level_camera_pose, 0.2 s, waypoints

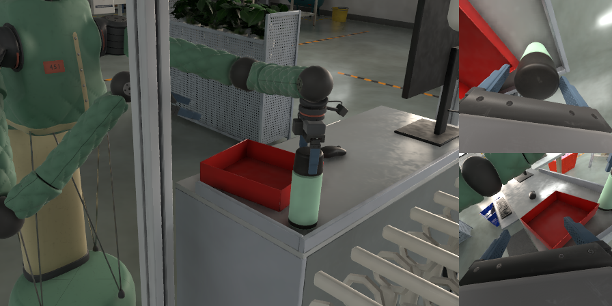R -103 483 1436, 85 40 34, 34 8 -94, 110. L 221 537 1194, 0 100 0, 9 0 -100, 100. Camera 726, 1 40 92, 100 -3 0
R474621609585540534534508406110 L555634549500600500509500400100

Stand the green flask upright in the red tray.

L555634549500600500509500400060
